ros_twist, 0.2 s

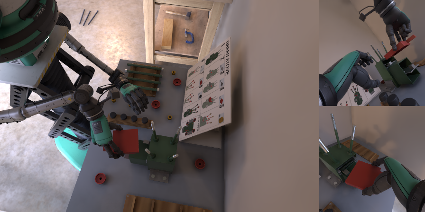R 336 -213 158, 38 10 -92, 25 -97 0, 84, tips 16 -1 125, 23 98 126, 6 98 126, -10 43 56, -22 42 51. L 370 -61 127, 64 -65 -42, -29 30 -91, 60, tips 15 -9 124, 21 -85 126, 4 -85 125, -12 -85 122, -27 -87 110. Base. Camera 511 -445 883, -7 49 -87, 99 17 2

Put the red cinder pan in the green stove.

right_twist: {linear: {x: 0.069, y: -0.001, z: -0.007}, angular: {x: 0.01, y: -0.01, z: -0.82}}
right_gripper: {position: 0.069}
right_thumb: {thumb_x: -0.005, thumb_y: 0.001, thumb_z: 0.005}
right_index: {index_x: 0.005, index_y: 0.003, index_z: 0.005}
right_middle: {middle_x: 0.000, middle_y: 0.000, middle_z: 0.000}
right_ring: {ring_x: 0.000, ring_y: 0.000, ring_z: 0.000}
right_little: {little_x: 0.000, little_y: 0.000, little_z: 0.000}
left_twist: {linear: {x: 0.000, y: 0.000, z: 0.000}, angular: {x: 0.00, y: 0.00, z: 0.00}}
left_gripper: {position: 0.060}
left_thumb: {thumb_x: 0.000, thumb_y: 0.000, thumb_z: 0.000}
left_index: {index_x: 0.000, index_y: 0.000, index_z: 0.000}
left_middle: {middle_x: 0.000, middle_y: 0.000, middle_z: 0.000}
left_ring: {ring_x: 0.000, ring_y: 0.000, ring_z: 0.000}
left_little: {little_x: 0.000, little_y: 0.000, little_z: 0.000}
cmd_vel: {linear: {x: 0.000, y: 0.000}, angular: {z: 0.00}}
